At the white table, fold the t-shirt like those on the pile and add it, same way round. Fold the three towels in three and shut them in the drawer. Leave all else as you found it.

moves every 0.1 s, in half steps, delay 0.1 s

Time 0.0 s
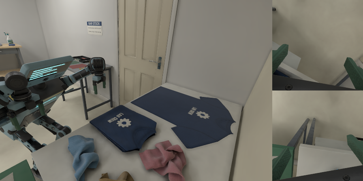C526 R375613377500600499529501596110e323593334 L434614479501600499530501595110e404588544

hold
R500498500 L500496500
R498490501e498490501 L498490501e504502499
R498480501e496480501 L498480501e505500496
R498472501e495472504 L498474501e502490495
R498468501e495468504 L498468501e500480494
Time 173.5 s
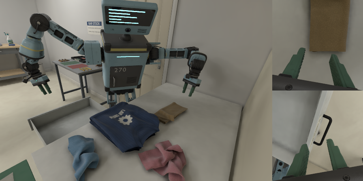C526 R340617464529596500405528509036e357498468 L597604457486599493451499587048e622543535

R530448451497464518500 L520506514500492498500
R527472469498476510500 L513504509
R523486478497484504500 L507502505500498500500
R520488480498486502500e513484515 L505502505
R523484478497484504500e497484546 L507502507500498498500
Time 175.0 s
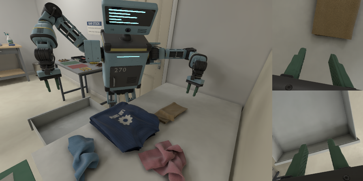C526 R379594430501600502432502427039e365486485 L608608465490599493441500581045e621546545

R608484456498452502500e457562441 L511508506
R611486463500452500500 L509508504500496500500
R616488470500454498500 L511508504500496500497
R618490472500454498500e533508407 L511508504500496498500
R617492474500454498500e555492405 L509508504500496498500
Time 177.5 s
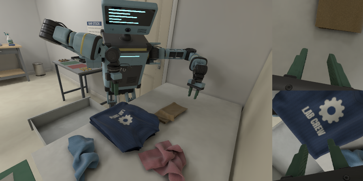C526 R473587415500600501550501413039e400510420 L612615467495600496445500584039e621547545

L481514494503552493500
L481514492503556493500
L483514493503556494500e503490476
L485516491501556494500e501492476
L487514491499554494500
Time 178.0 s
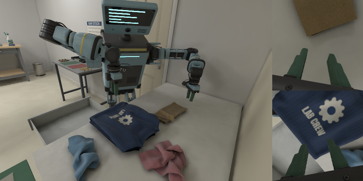C526 R473587415500600501550501413039e400510420 L607619465501600500492500600039e622546538

L489516492499554494500
L491516492499556494500
L491516492497556493500
L491514492497554493500
L493514493497554493500
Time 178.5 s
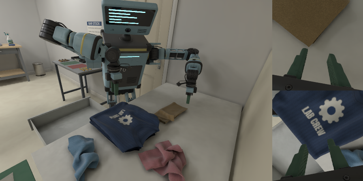C526 R473587415500600501550501413039e399510420 L605623462507600497543500590039e622546535

L495514493495552495500
L497514495494544497500
L499510496496534497500
L499506496498524498500
hold
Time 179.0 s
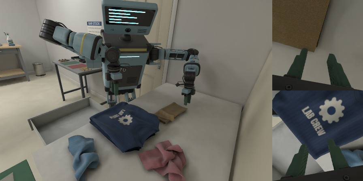C526 R473587415500600501550501413039e399510420 L604626461509599490575500566039e622548536

hold
hold
L501504494498500502497e499496494
L505512485497500504496e500494488
L507520475495498505500
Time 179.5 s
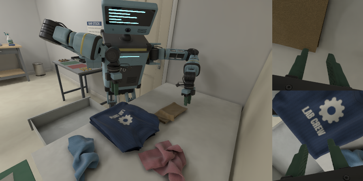C526 R473587415500600501550501413039e399510420 L604627460509599489577501564035e622548535

L507530473495498507500
L507538477
L505540485
L502534492
L501524496
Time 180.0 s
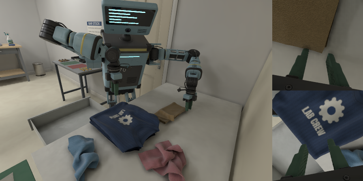C526 R473587415500600501550501413039e399510420 L605636454505599487577505564035e622549529

L500512498
L500504500
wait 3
L500502500
L500504500
L500506500
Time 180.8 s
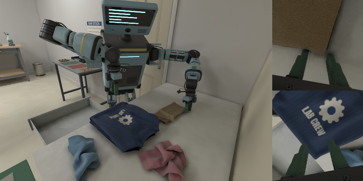C526 R473587415500600501550501413039e399510420 L605639454505599486577505564035e622550528

hold
L500504498
L500504498
hold
hold
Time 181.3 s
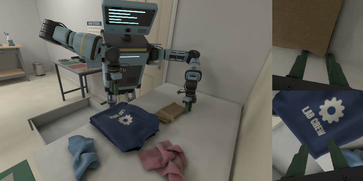C526 R473587415500600501550501413039e399510420 L605640453505599486577505564036e622550527

L502488498502496500500
L507474495504492499500
R500500500 L510466492509486498500
L509468494515478497500
L510476492517472495500
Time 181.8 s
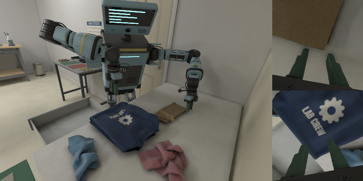C526 R473587415500600501550501413039e399510420 L607634452507599492571501570035e622549526

L507486493519470496500
L505492495521468496500
L503494496519466496500
L501494496519466496500
L500494498519466496500e487492453
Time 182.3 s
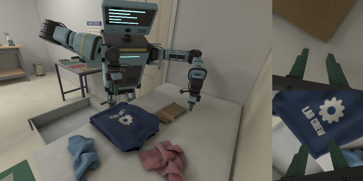C526 R473587415500600501550501413039e399510420 L608631451510599512547484587035e620547515

L500496498519466496500
L500496498517468495500
L500498500517468497500
L500498500519466498500
L500498502518466500500
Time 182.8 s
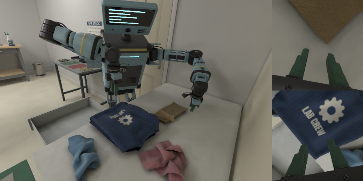C526 R473587415500600501550501413039e399510420 L608630451506595532518468593035e616547504

L500498502516466499500
L499500504516466501500
L500500502518466501500
L500502502518466503500
L498504502517466505500
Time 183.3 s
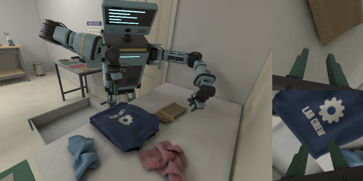C526 R473587415500600501550501413039e399510420 L608630451492588547488452587035e613550497

L498504502517466505500
L498506502517468505500
L497506504517468505500
L498506502515466505500
L496506501515468507500
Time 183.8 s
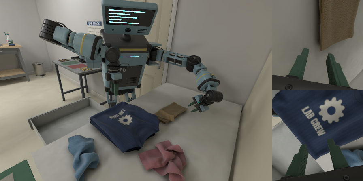C526 R473587415500600501550501413039e399510420 L607631452471578555466438571035e610556491

L496506501513470507500
L498506502511476504500
L498506500507482503500
hold
hold
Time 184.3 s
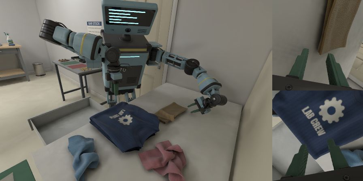C526 R473587415500600501550501413039e399510420 L606633452455571554455430555035e607561488

L500500500500500500500
hold
L500500502500500500503
L499500504496498497500
L497502506493498493504
L494504509490496490500e524474533
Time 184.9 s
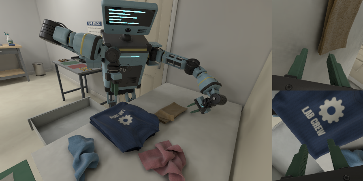C526 R473587415500600501550501413039e399510420 L606633452455573552453431556042e608561489

L491506513488496489504e525472540
L489506512486496487500
L487506512486494487504
L487506514488494487500
L487504514488496489500
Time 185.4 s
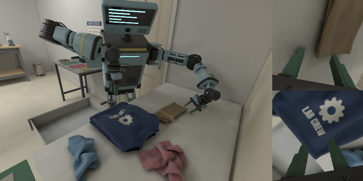C526 R473587415500600501550501413039e400510420 L603634456462583542444444561050e614555500

L485504513488496489500
L485504513490496490504
L486504511491498492500
L486504511493498495500
L486502511493498495500
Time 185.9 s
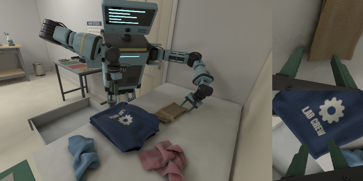C526 R473587415500600501550501413039e400510420 L600636459469589532437455564054e618552509

L486502509493498495500
L488502508
L491502506498500498500
L495502503
hold
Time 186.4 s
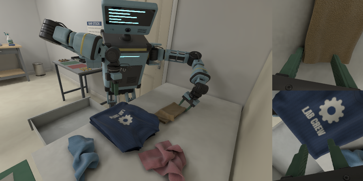C526 R473587415500600501550501413039e400510420 L596636461472592528435460565054e620551514

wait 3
L500498500
L500494500
L498488502498500500500
L498484502498500500497
L498484502
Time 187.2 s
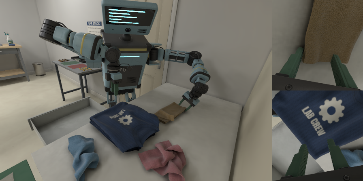C526 R473587415500600501550501413039e400510420 L596635461472592528435461565054e620550515

L498484502
L498488502
L498492502
hold
L500498500
